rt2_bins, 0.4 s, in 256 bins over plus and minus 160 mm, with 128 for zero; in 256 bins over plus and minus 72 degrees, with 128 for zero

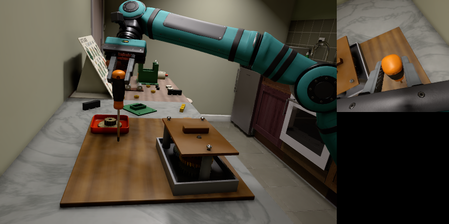R 916 -104 207, 2 72 -70, 100 -2 1, 35. Camera 775 509 334, 0 -95 -32, -100 -4 9

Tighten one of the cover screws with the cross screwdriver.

0 128 122 124 122 128 127 187
